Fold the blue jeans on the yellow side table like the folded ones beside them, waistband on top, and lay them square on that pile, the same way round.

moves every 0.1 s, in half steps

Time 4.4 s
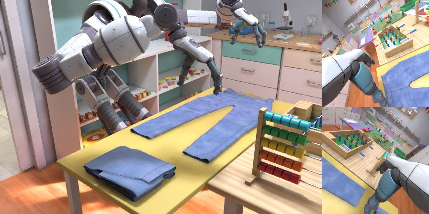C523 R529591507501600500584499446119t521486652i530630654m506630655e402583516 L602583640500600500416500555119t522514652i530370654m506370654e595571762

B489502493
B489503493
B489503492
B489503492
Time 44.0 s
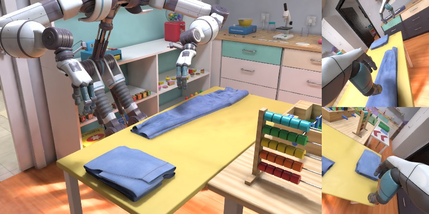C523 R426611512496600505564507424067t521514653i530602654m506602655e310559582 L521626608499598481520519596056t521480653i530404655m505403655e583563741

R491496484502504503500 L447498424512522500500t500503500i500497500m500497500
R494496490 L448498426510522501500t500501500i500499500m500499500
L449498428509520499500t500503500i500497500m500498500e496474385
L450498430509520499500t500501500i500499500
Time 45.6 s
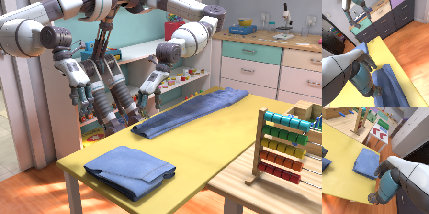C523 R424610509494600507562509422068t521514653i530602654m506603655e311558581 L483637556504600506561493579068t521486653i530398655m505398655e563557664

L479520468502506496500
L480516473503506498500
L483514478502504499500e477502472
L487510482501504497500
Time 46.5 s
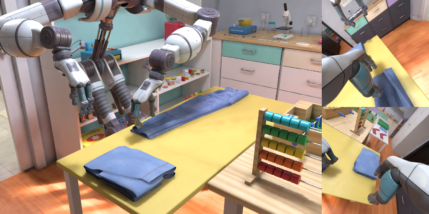C523 R425610509494600507562509422068t521514653i530602654m506603655e311559581 L477642549507599508565489575069t522487653i530397655m505397655e554559655

hold
L500502500
L498516497
L497530495498500501500
L496536493
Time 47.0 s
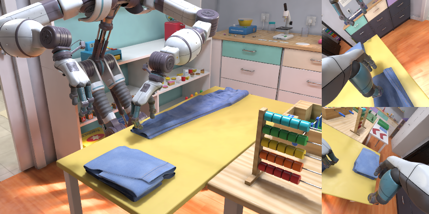C523 R424610509494600507562509422068t521514653i530602654m506603655e311559581 L477645548507599508565490575069t522487653i530397655m505397655e553561655

L496534493499500503500
L496530493
L497526495497500502500
L497524495
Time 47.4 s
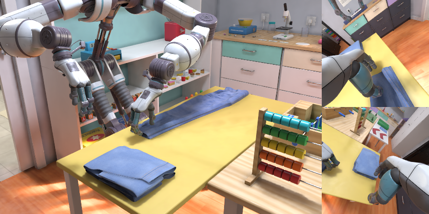C523 R424610509494600507562509422068t521514653i530602654m506603655e311559581 L476651547505600507565491575069t522487653i530397655m505397655e551566655

L498522497e490526503
L497518495e490530506
L498516497e489534509
L499512498e492530509
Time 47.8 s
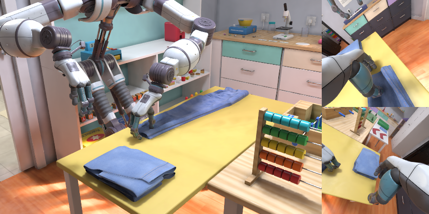C523 R424610509494600507562509422068t521514653i530602654m506603655e311559581 L475655546505600506565492575069t522487653i530397655m505398655e549572656

L499510498498500501500e492528509
Lm501499500e492526509
L500512500e492524507
Le494516501
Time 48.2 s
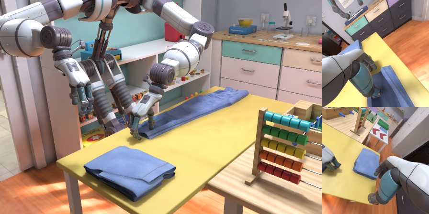C523 R425610509494600506562509422068t521514653i530602654m506603655e311558581 L475655545504600505565494576068t522487653i530399654m506398654e548577658

Li500497500
Lm500498500
hold
Lt500498500i500499500m500501500
L501508502t500496500i500502500
L503508505t500491500i500505500m500503500
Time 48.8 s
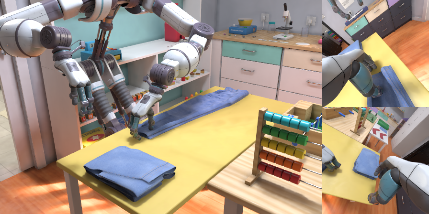C523 R424610509494600507562509422068t521514653i530602654m506603655e311559581 L475656545504600504565494576066t522485653i530399654m506398654e548578658

L506508506504500495500t501483499i500511500m500506500
L506508506t501482498i500513499m500507499
L506508506t501478496i500518498m500509499
L506508506t500487497m500508499
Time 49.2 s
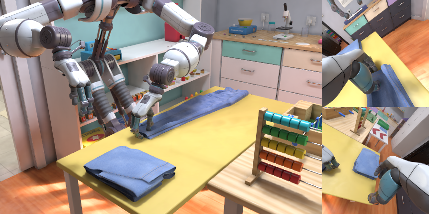C523 R424610509494600507562509422068t521514653i530602654m506603655e311559581 L476656546505600505565493575034t522465651i530414653m506407653e548578658

L506506506503500498500t499512502i500494501m500501501
L505504504i500490502m499500501
L505504504t499518503i500489503m499499502
L505506504503500498500t499504501i500496502
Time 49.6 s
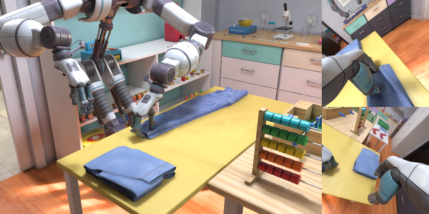C523 R424610509494600506562509422068t521514653i530602654m506603655e311559581 L477655547505600506565492575050t521479654i530411654m505408654e549577659

L506508506t500497500i500498501
L505510504502500496500t501488498i500503499m500502499
L506510506502500496500t501480496i500510498m501506498
L507510508t502474494i500516497m501508498
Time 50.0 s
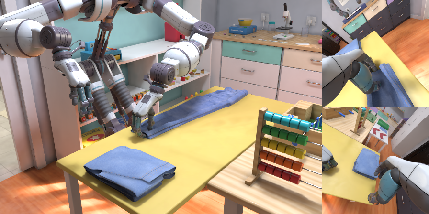C523 R424610509494600507562509422068t521514653i530602654m506603655e311559581 L477656548506600507565491575031t522464651i530415653m506411653e549577659

L507508508505500497500t502475493i500517496m500509498
L506506506t502481494i500514496m500508498
L505504504502500496500i500510498m500508499
L505502504502500496500t501491498i500508498
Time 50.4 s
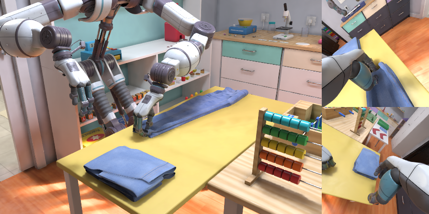C523 R425610509494600507562509422068t521514653i530602654m506603655e311559581 L478656549508599509565488575004t523448647i530426652m506421652e549576659

L505502504504500495500m500505500
L505504504t500493499i499509498m500504500
L505504504503500498500t500494499m500504500
L506506506505500497500t500493498i500510497m500504499
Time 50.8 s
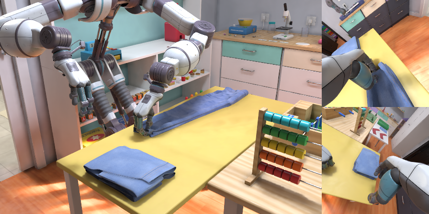C523 R424610509494600507562509422068t521514653i530602654m506603655e311559581 L478656550510599511565485575001t523447648i529426653m506424653e549575658

L507506505505500497500t501493498i500510497m500504499
L506506506504500495500t501490497i500512497m500505499
L506506506506500494500t501486495i499514495m500506498
L505506504506500494500t501485494i500516494m500506498e490506494
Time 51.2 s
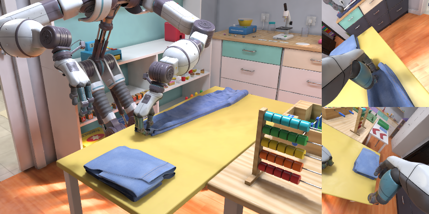C523 R424610509494600507562509422068t521514653i530602654m506603655e311559581 L479656550513598514564481574000t523447649i529427653m506427652e549574656

L505508504508500493500t502484493i500517494m500506498e486516496
L505508504508500493500e486516496
L505506504t502483493
L505506504503500498500m500505499
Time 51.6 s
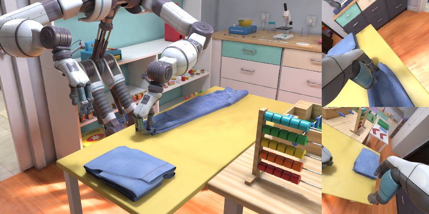C523 R424610509494600507562509422068t521514653i530602654m506603655e311558581 L480656551516597518564477573000t523447649i530428654m506428652e546576656

Li499517494
Lt502482493m501505498
Li499518493m501506498
Lt502481492
hold
Li499519493
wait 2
Lt502480492m500506498
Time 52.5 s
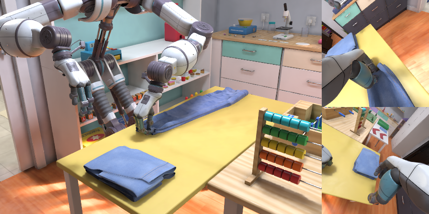C523 R424610509494600507562509422068t521514653i530602654m506603655e311558581 L480655551516597518564476573000t523447650i530428654m506430653e546576655

L504504502e499510505
L504498502500500500500e499518510
L504488502498500501500t502479491i499520492m500507497e500524516
L505476504497500502500e506514515
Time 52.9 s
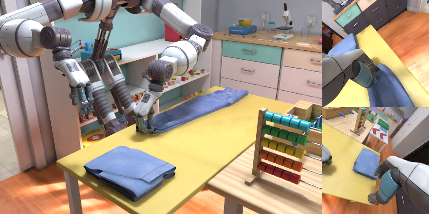C523 R425610509494600507562509422068t521514653i530602654m506603655e311559581 L480654551515597517564477573000t523446650i530428654m506431653e546579657

R500500500 L506464506497500502500
L507456508497500502500i499520492
L509452508496500505500
L510450510494500506500t502479491
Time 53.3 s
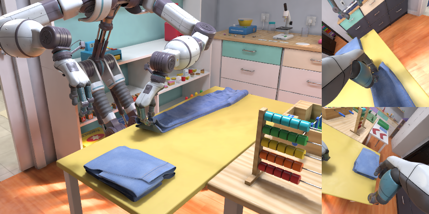C523 R424610509494600507562509422068t521514653i530602654m506603655e311559581 L482644553513598514565481574000t523446650i530428654m506432652e550578660

L513448515492500507500
L518446520492500509500
L524448525490500510500e541492548
L529450530488500511500e544492556
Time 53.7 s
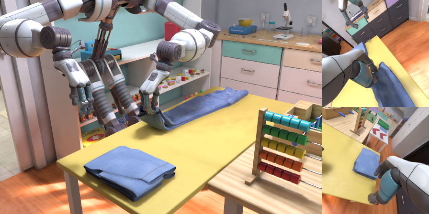C523 R424610509494600507562509422068t521514653i530602654m506603655e311559581 L486633557507600507565491575000t523446650i530428655m506432652e557576668

L532454535488500511500
L534458538488500511500i499521492
L534466538488500511500
L534470538488500511500m500506498
